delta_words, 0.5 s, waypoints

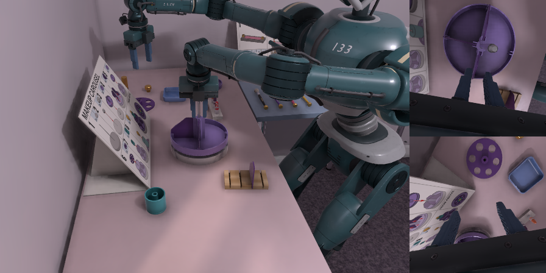R -228 465 1170, 0 100 2, 50 -2 87, 66. L -19 522 899, 0 99 16, 100 0 1, 22. Base. Camera 1441, 0 56 83, 100 0 0

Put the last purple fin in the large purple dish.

R right 0 L right 84 up 19 near 68 tipnear 18 B500500500
